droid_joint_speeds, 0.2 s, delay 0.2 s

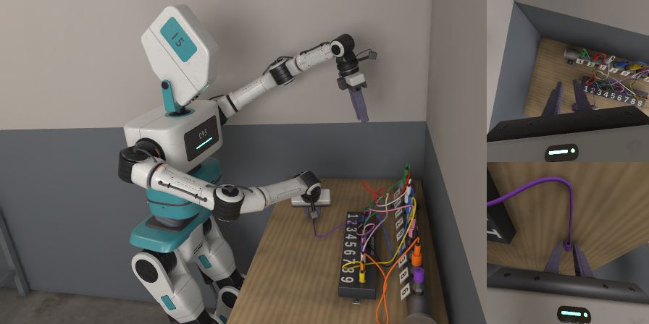R joints 71 -1 -88 61 -78 58 -55, 447 188 817, -18 58 -80, -95 -30 0, 27. L joints 119 30 -97 56 94 -103 58, 604 302 1160, 21 14 -97, 56 -83 0, 27. Torso joints 343. Base. Camera 942 -1180 1659, -45 81 -39, 89 44 -11

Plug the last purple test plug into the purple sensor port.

[0.00, 0.00, 0.00, 0.00, 0.00, 0.00, 0.00, 1.00, 0.00, 0.00, 0.00, 0.00, 0.00, 0.00, 0.00, 0.79, 0.000, 0.000, 0.000, 0.00]
